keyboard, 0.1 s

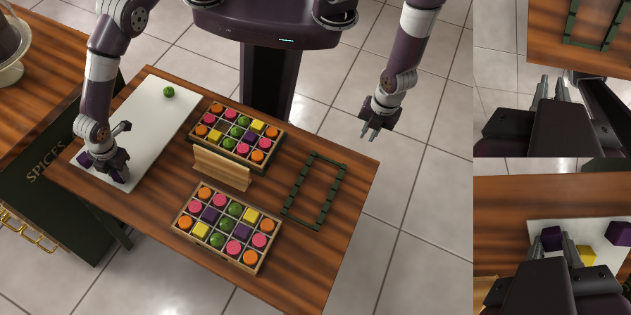R -344 897 498, 0 100 0, -94 0 33, 36. L 380 826 588, 0 100 -1, -88 0 48, 16. Base. Camera 939, 0 85 52, 100 0 0

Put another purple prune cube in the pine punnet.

R> r8 x3
